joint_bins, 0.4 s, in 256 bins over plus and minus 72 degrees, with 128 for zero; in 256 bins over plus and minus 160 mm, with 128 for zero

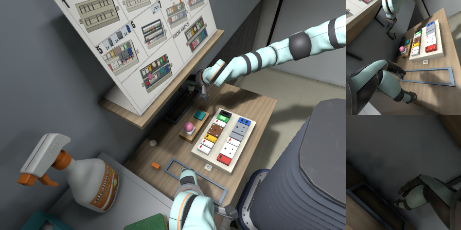R joints 50 17 -51 76 20 -76 87, 603 -31 105, 28 0 -96, 96 0 28, 18, tips 13 25 106, 19 54 107, 3 57 107. L joints 45 91 -74 123 73 -24 14, 373 294 123, 0 0 -100, -71 71 0, 51, tips 13 -7 105, 18 -71 106, 4 -70 105. Torso joints 291. Base. Camera 269 408 671, 43 -44 -79, -82 -56 -14

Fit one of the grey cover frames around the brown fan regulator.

135 123 128 107 138 139 118 217 128 120 127 127 138 126 128 136 127 128 128 128 128 128 128 128 159 128 128 128 128 128 128 128 128 128 128 128 128 128
